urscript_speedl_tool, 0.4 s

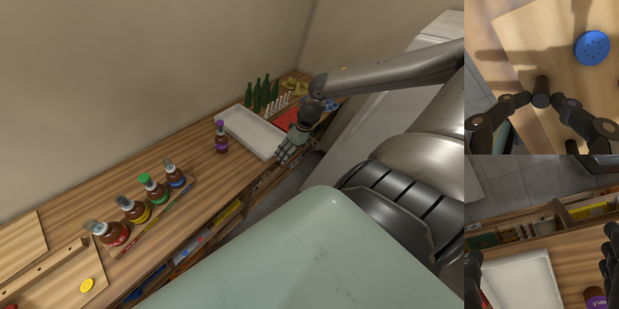R 269 558 449, 1 100 0, -85 1 -52, 126, tips 0 -75 145, 23 74 147, 0 74 147, -23 74 147. L -725 731 -216, 0 100 0, -30 0 96, 19, tips 0 19 145, 23 -101 131, 0 -18 147, -23 -101 131. Base. Camera 1656, 0 79 61, 100 0 0

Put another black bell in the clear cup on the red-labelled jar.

speedl(in_tool([0.000, 0.000, 0.000, 0.00, 0.00, 0.00]), a=5) # right
rq_move(0) # right
set_thumb([0.000, 0.000, 0.000]) # right
set_index([0.000, 0.000, 0.000]) # right
set_middle([0.000, 0.000, 0.000]) # right
set_ring([0.000, 0.000, 0.000]) # right
speedl(in_tool([-0.002, 0.002, -0.008, 0.00, 0.00, 0.00]), a=5) # left
rq_move(251) # left
set_thumb([0.000, -0.011, -0.007]) # left
set_index([0.000, 0.019, 0.013]) # left
set_middle([0.000, 0.024, -0.012]) # left
set_ring([0.000, 0.015, 0.014]) # left
set_base([0.000, 0.000, 0.000])
